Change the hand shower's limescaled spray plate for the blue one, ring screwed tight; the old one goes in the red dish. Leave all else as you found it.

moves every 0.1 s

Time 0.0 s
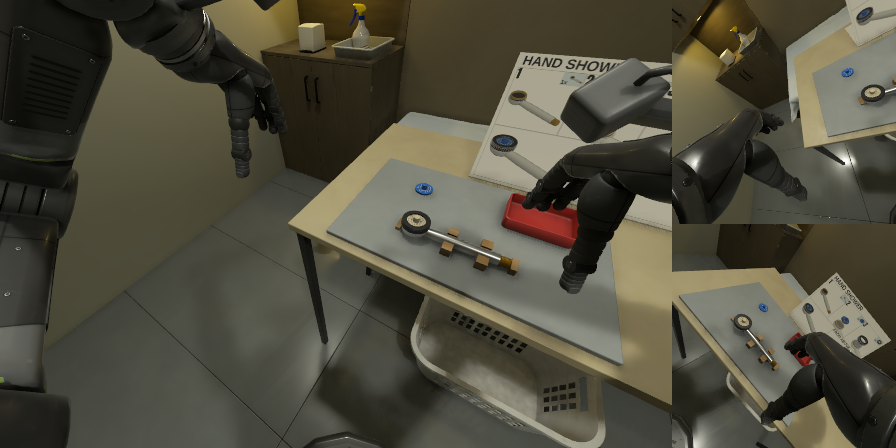C545 R556558297500600500523500597096t515488623i521606624m504606625r487607622l472604602e618546257 L471545332500600500477500403096t515512623i521394624m504394625r487393622l472396602e403545307

R500499499 L500499499
B505500494
B516500480
B529499465
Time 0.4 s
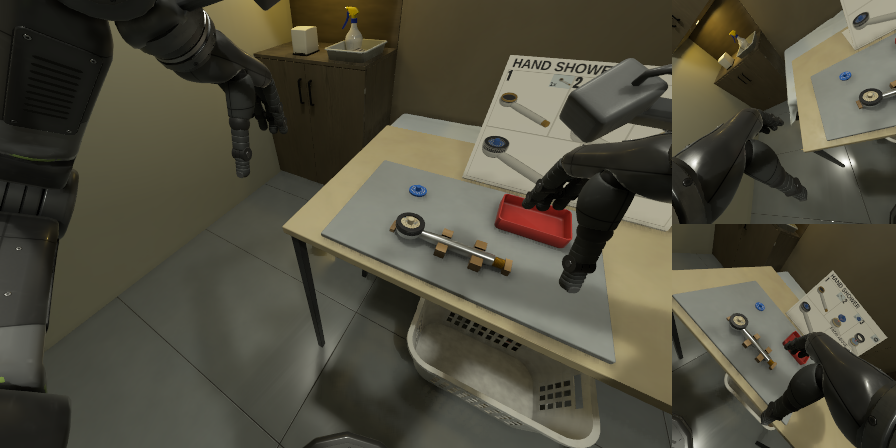C545 R556558298500600500524499597096t515488623i521606624m504606625r487607622l472604602e617546259 L471545332500600500477500403096t515512623i521394624m504394625r487393622l472396602e402546306

B535498458
B530499464
B517500479
hold
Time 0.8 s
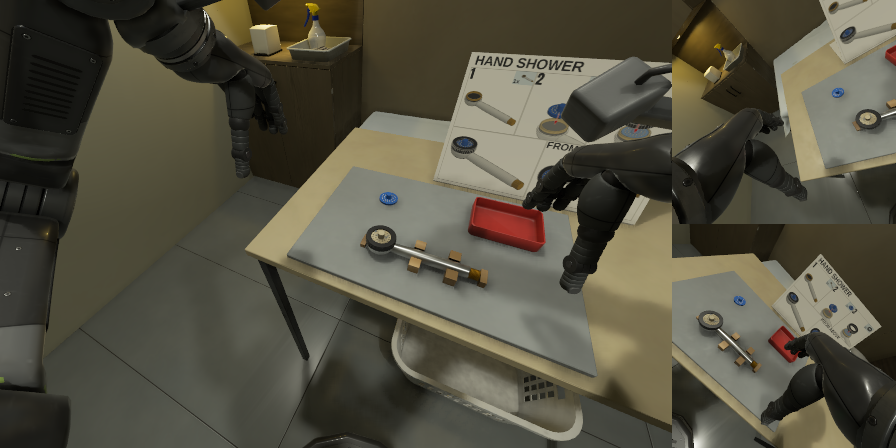C546 R555558296500600499523501597096t515488623i521606624m504606625r487607622l472604602e617546254 L471546331499600499477499403096t515512623i521394624m504394625r487393622l472396602e402545304

hold
hold
hold
hold
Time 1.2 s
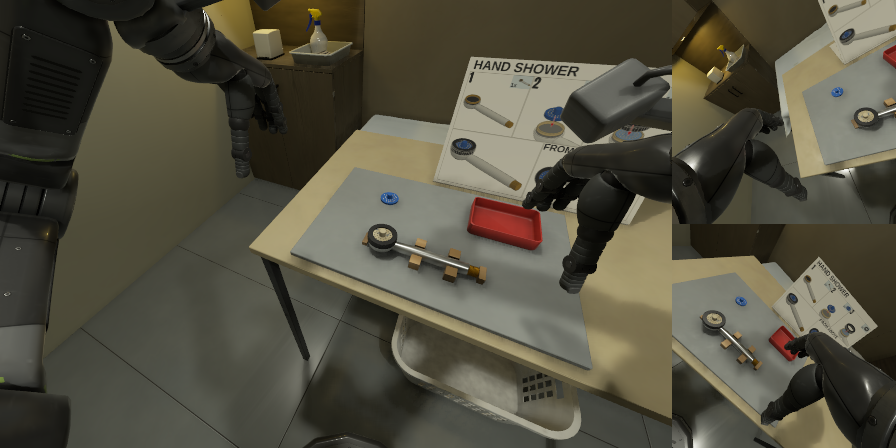C545 R556558298500600500524500597096t515488623i521606624m504606625r487607622l472604602e618546257 L471546332500600500477500403096t515512623i521394624m504394625r487393622l472396602e403545307

hold
hold
hold
hold
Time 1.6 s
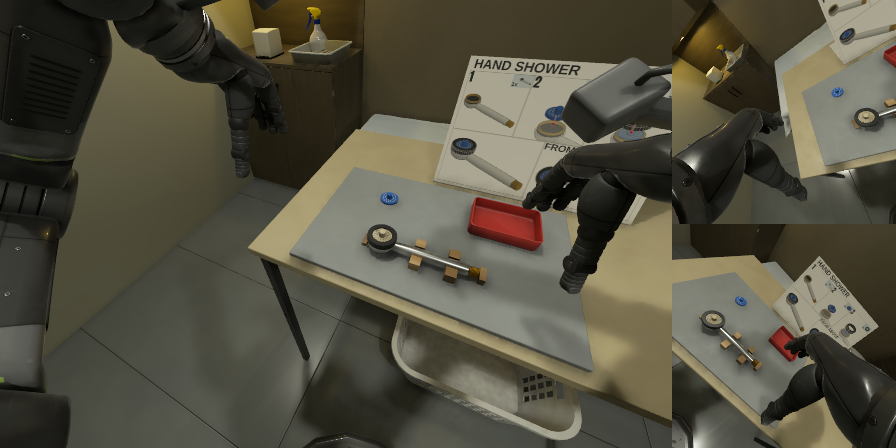C545 R556558297500600500523500597096t515488623i521606624m504606625r487607622l472604602e618546257 L471545331500600500477500403096t515512623i521394624m504394625r487393622l472396602e403545307

hold
R513505509e510500486 L508507500500517500500t500496501i500504501m500504500r500505500l500503502e488499492
R526510518e518499471 L516514501500533500500t500490501i500510501m500510500r500510500l500507504e481502489
R537513524e520503466 L522519500500541500500t500495501i500502500m500502500r500506500l500504502e487511494
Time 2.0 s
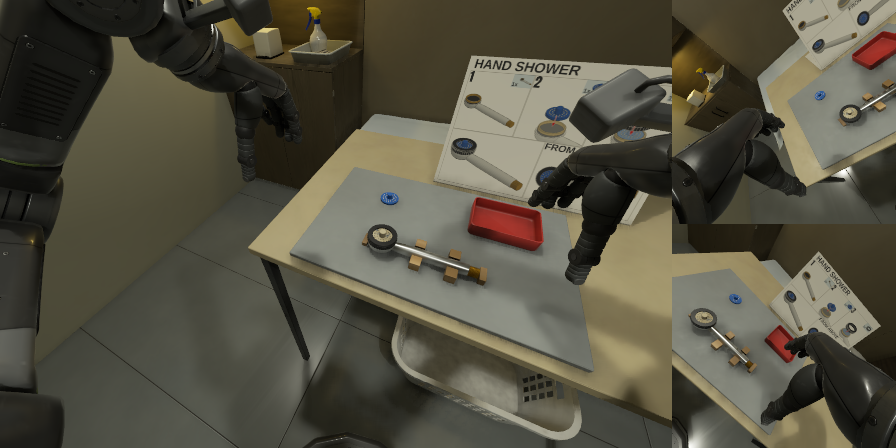C545 R562561302500600499523501597096t515488623i521606624m504606625r487607622l472604602e621546252 L475549332499600500450499414089t515505624i521402626m504400625r487400622l472400605e400546304

R540514525e516510472 L525521500500542499500t500483503i500508502m500506500r500506500l500505502
R540520526e513518478 L526524501500542499500t500497500i500503500l500502501
R535523524e510516481 L527524502500542499500t500491501i500507501m500503500
R522527514 L527524502500542499500t501481500i500510501m500504501
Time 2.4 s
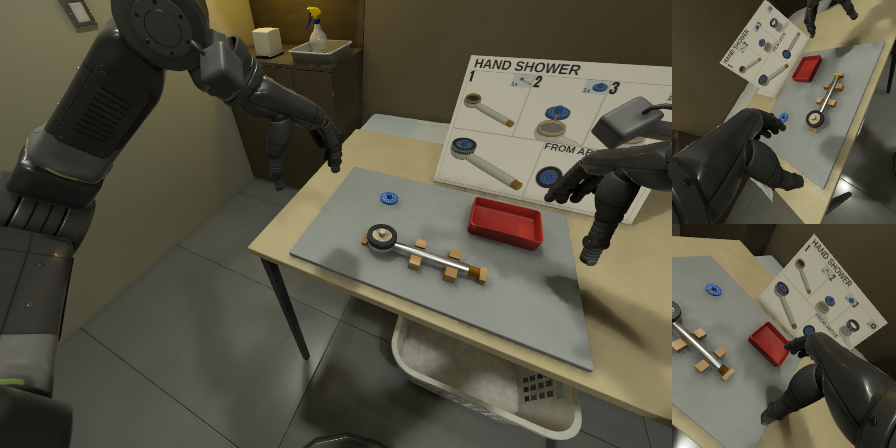C545 R577569312500600499523501597096t515488623i521606624m504606625r487607622l472604602e626551242 L486560333499600500410499457077t515496626i521407626m504403625r488404622l472404607e401554306

R510526505 L526524501500542499500t500504499i500498499m500501500
R502518500 L525525500500542500500t500496500i500502500m500504500
L526524501500542500500t499514498i500494498m500500499
L526524502500542499500
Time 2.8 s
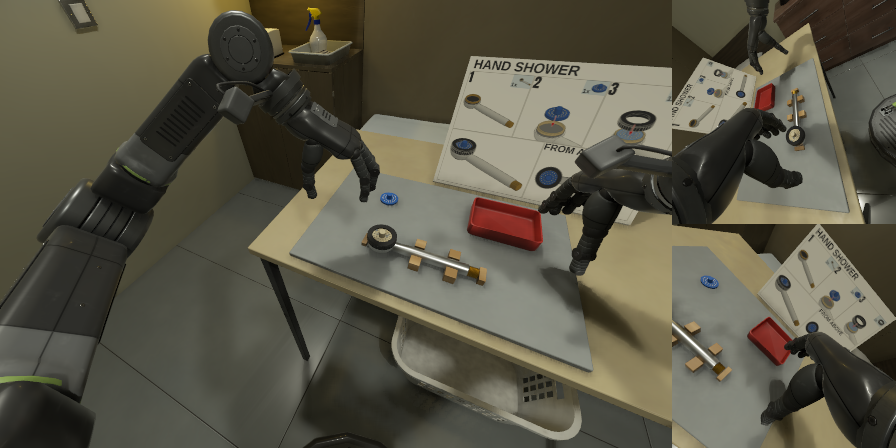C545 R578576313500600500523500597096t515488623i521606624m504606625r487607622l472604602e628555239 L497570334499600499401499516074t515496625i521407626m504406625r488404622l472403606e413562312

L526524502500541499500t500508499i500497499
L526526501501542499500m500499500
L525525501501542500500
L524524500501542500500e547492507
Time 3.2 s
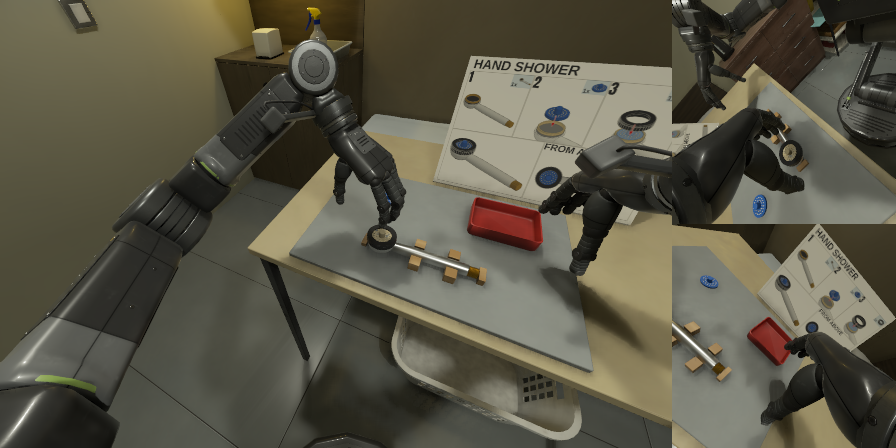C545 R578576313500600500523500597096t515488623i521606624m504606625r487607622l472604602e628555239 L507581334499600499427500569082t515502625i521405625m504405625r488404622l472403606e432566316

L522523500500542500500e544478505
L518520501500542499500e543470502
L514516501501541499500e545470498
L511512500501538499500e544472495
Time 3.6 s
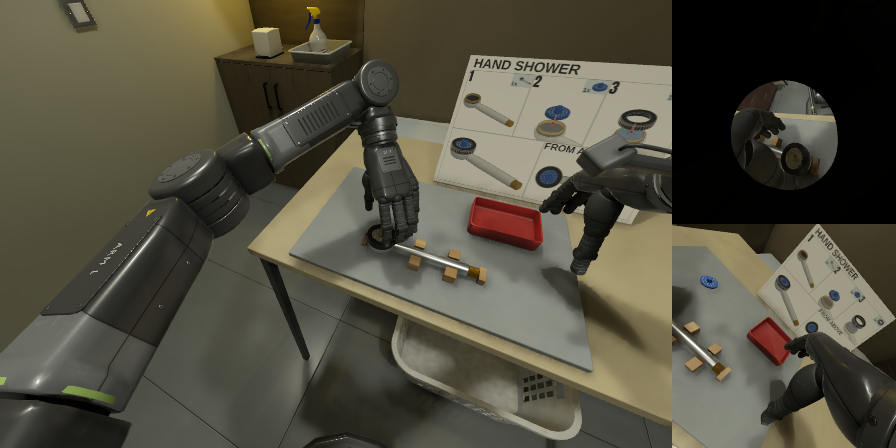C545 R578576313500600500523500597096t515488623i521606624m504606625r487607622l472604602e627555239 L515589335499600500478500598082t515502625i521405625m504405625r488404622l472403606e450556317

L508509500501535499500e540475492
L504506500500527500500e532479492
L501502500500514500500
hold
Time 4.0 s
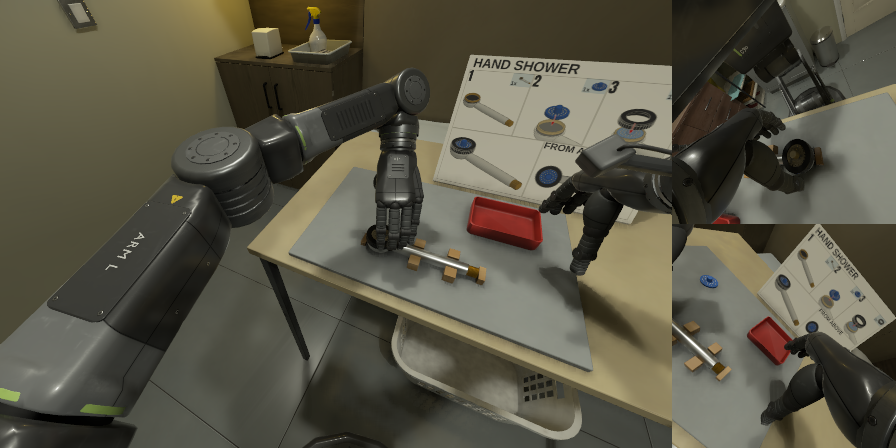C545 R578576313500600500523500597096t515488623i521606624m504606625r487607622l472604602e627554239 L516591335499600499509501600082t515502625i521405625m504405625r488404622l472403606e462547315

hold
hold
hold
hold
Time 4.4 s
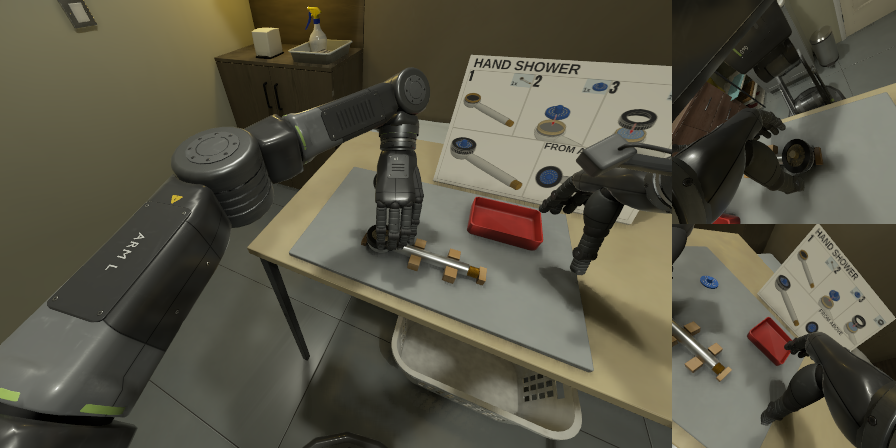C545 R578575313500600500523500597096t515488623i521606624m504606625r487607622l472604602e627554239 L517591335499600500509500600082t515502625i521405625m504405625r488404622l472403606e462547315

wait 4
R498498499 L498498498
hold
hold
L498499499
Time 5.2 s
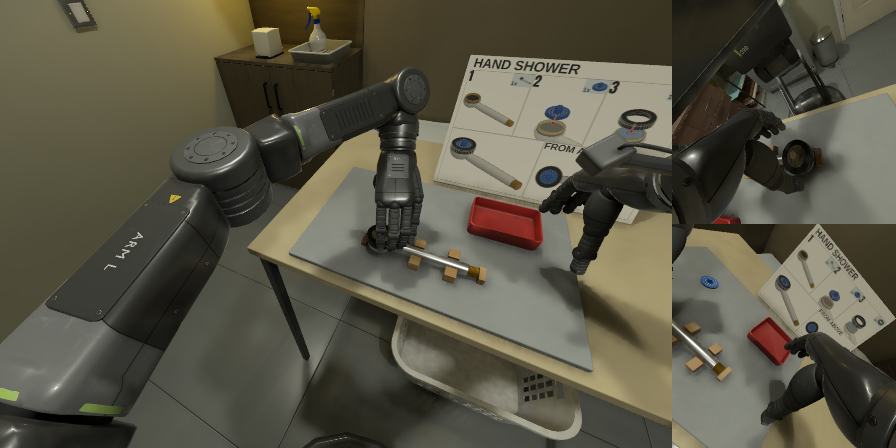C545 R578575313500600500523500597096t515488623i521606624m504606625r487607622l472604602e627554239 L516591335499600500509500600082t515502625i521405625m504405625r488404622l472403606e462547315

hold
L498500499t500498500i500504500m500503500r500503500l500502501
L499508500t500496500i500507500m500505500r500505500l500504502
L499516501m500505500r500505500
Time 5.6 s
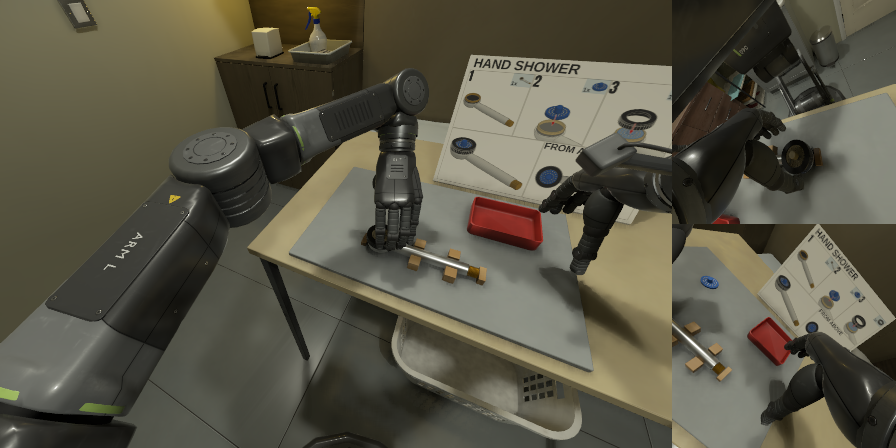C545 R578575313500600500523500597096t515488623i521606624m504606625r487607622l472604602e627554239 L516592335499600500509500600077t515500625i521409625m504407625r488407622l472405607e462548315

L499519501t500496499m500504500r500504500l501504502
L498514500t500499500m500501500r500503500
L498508499t500494500i500504500m500502500
Lt500498500i500500501
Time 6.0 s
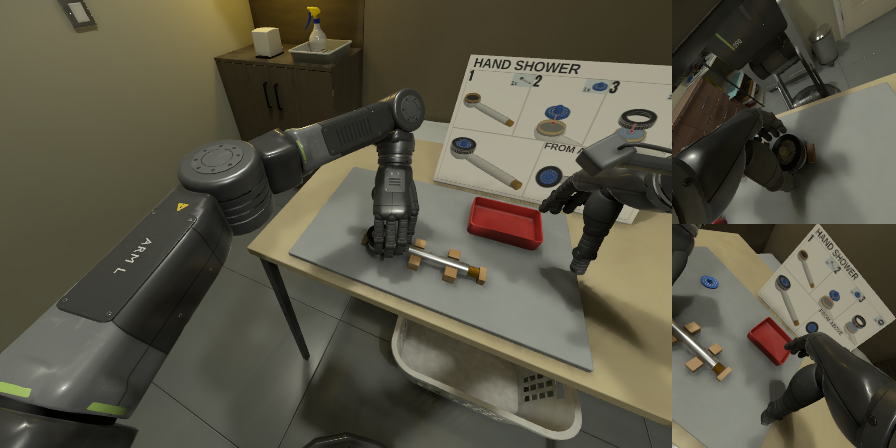C546 R578575313500600500523500597096t515488623i521606624m504606625r487607622l472604602e627554239 L516598335499600499509501600070t515497624i521412625m504410625r488411622l473410609e461552315

Lt500499500i500499500
Li500498500
Lt500497500i500502500m500503500r500503500l499501500
L500499500t500491500i500508500m500508500r500508500l499506500
Lt500498500i500503500m500504500r500506500l499504500
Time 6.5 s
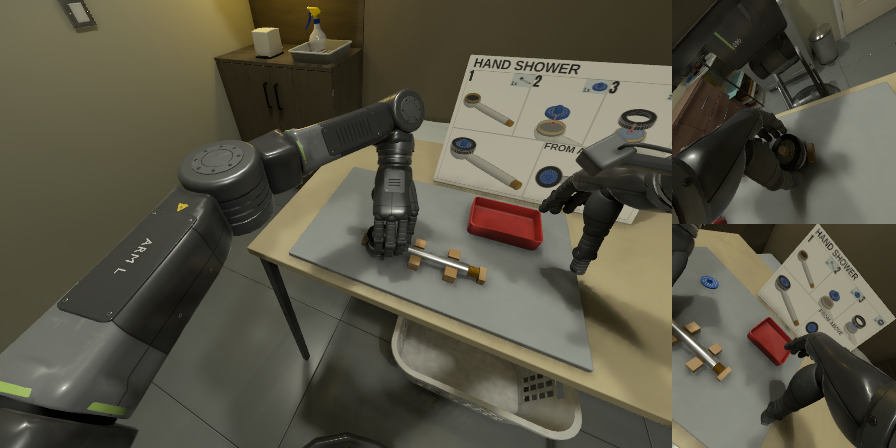C545 R578575313500600500523500597096t515488623i521606624m504606625r487607622l472604602e627554239 L516599336499600500509501600061t515491624i521415625m504415625r488414622l473414610e462552315

L499499499500499500500t500491500i500505500m500502500r500506500l500504499
L499499499500497500500t501479497i500510499m500504499l500502499
L499499499500488500500t502465492i499518497m500509498r500504500l500503500
L499499499501477500500t502465491i499520497m500509498e478499504
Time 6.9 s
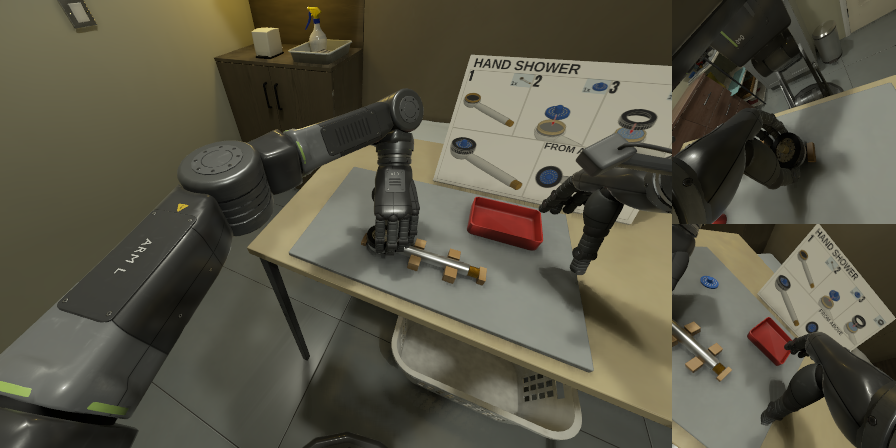C546 R578575313500600500523500597096t515488623i521606624m504606625r487607622l472604602e627554239 L516599336499600500502500600053t515485624i521417625m504417625r488420622l473419609e460552315

L498498499501462499500t503466491i499522496m500512498r500504500l500503500
L499498499501450499500t507466491i499523496m500514498l500503500e447500506
R499499499 L500498499500443499500t509467492i498522497
L500498499500442500500t508469492i498521497m500513498e442494498
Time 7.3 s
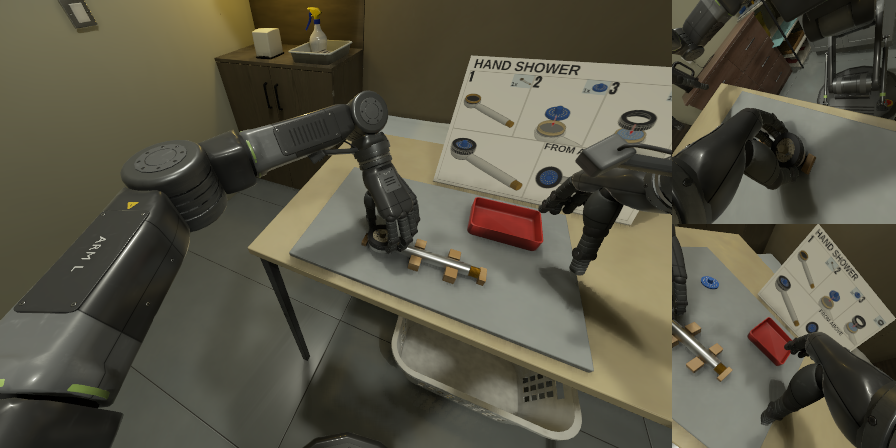C545 R578575313500600500523500597096t515488623i521606624m504606625r487607622l472604602e628554239 L517599336499600500442499581052t514485624i522418625m505417625r488424622l472422609e441552317

L499499500500442500500t505471494i498519498m499510499
L499499500500443500500t504474495i499516498m499508500e455482491
L499499499500448499500t503477495i499514498e466471489
L499500499501455500500t503479496
